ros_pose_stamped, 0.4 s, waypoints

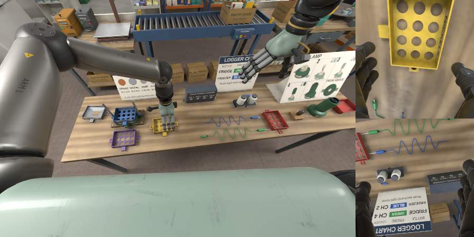R 482 -341 1144, 0 0 -100, 0 100 0, 126, tips 0 -75 145, 23 74 147, 0 74 147, -23 74 147. L 476 40 856, -5 1 -100, 99 12 -5, 109, tips 0 64 145, 23 -62 147, 0 -63 147, -23 -63 146. Base. Camera 123 -4 1442, 52 -2 -86, -4 -100 0
right_pose: {position: {x: 0.4820, y: -0.3407, z: 1.1436}, orientation: {x: 0.000, y: -1.000, z: -0.001, w: 0.001}}
right_gripper: {position: 0.1261}
right_thumb: {thumb_x: 0.0000, thumb_y: -0.0753, thumb_z: 0.1451}
right_index: {index_x: 0.0230, index_y: 0.0737, index_z: 0.1467}
right_middle: {middle_x: 0.0000, middle_y: 0.0737, middle_z: 0.1467}
right_ring: {ring_x: -0.0230, ring_y: 0.0737, ring_z: 0.1467}
left_pose: {position: {x: 0.4762, y: 0.0401, z: 0.8557}, orientation: {x: -0.662, y: -0.749, z: 0.013, w: 0.020}}
left_gripper: {position: 0.1089}
left_thumb: {thumb_x: 0.0000, thumb_y: 0.0640, thumb_z: 0.1448}
left_index: {index_x: 0.0230, index_y: -0.0620, index_z: 0.1465}
left_middle: {middle_x: 0.0000, middle_y: -0.0625, middle_z: 0.1465}
left_ring: {ring_x: -0.0230, ring_y: -0.0629, ring_z: 0.1464}
base: {forward: 0.0000, left: 0.0000, turn_left: 0.000}

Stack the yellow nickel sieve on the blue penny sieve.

right_pose: {position: {x: 0.4821, y: -0.3405, z: 1.1436}, orientation: {x: 0.000, y: -1.000, z: -0.001, w: 0.001}}
right_index: {index_x: 0.0230, index_y: 0.0736, index_z: 0.1468}
right_middle: {middle_x: 0.0000, middle_y: 0.0736, middle_z: 0.1468}
right_ring: {ring_x: -0.0230, ring_y: 0.0736, ring_z: 0.1468}
left_pose: {position: {x: 0.4737, y: 0.0426, z: 0.8066}, orientation: {x: -0.663, y: -0.749, z: 0.013, w: 0.020}}
left_gripper: {position: 0.1095}
left_thumb: {thumb_x: 0.0000, thumb_y: 0.0630, thumb_z: 0.1448}
left_index: {index_x: 0.0230, index_y: -0.0612, index_z: 0.1465}
left_middle: {middle_x: 0.0000, middle_y: -0.0617, middle_z: 0.1465}
left_ring: {ring_x: -0.0230, ring_y: -0.0618, ring_z: 0.1464}
